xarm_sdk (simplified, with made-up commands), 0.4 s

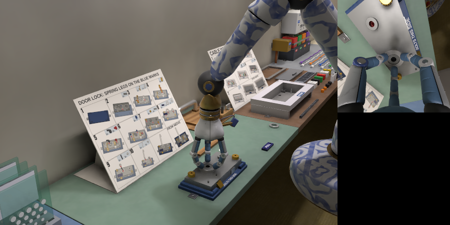R 461 108 880, 1 0 -100, -38 92 0, 32, tips 0 -23 146, 21 13 147, -20 13 146. Base. Camera 136 1042 1426, 41 -84 -36, -90 -43 -2
arm.set_servo_cartesian([461.3, 108.1, 879.7, -179.8, 0.7, -157.7])
arm.set_gripper_position(190)
arm.move_thumb(0.0, -22.6, 145.9)
arm.move_index(21.2, 13.2, 146.8)
arm.move_middle(-20.0, 13.4, 146.0)
base.move(0.0, 0.0, 0.0)

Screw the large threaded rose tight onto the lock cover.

arm.set_servo_cartesian([460.9, 107.4, 873.8, -180.0, 0.3, -207.6])
arm.set_gripper_position(197)
arm.move_thumb(0.0, -25.6, 147.9)
arm.move_index(20.2, 11.2, 146.8)
arm.move_middle(-22.0, 10.2, 147.4)
base.move(0.1, -0.1, 0.0)
